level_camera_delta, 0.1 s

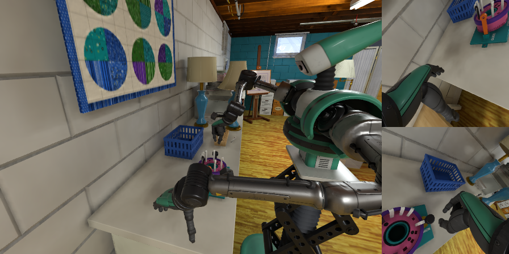R 136 374 834, 0 100 1, -44 -1 90, 8, tips 16 31 124, 15 63 126, 7 43 72, -10 40 63, -22 40 57. L -36 412 370, -1 100 -1, 56 0 -83, 96, tips 15 17 120, 21 -111 122, 4 -112 123, -12 -112 118, -28 -109 99. Base. Camera 548, 0 34 94, 100 1 0

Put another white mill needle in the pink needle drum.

R514503573500481499501t500500500i500500500m499500502r500499501l501499502 L500500500t500500500m501500500r500500500l500500500 B500500500
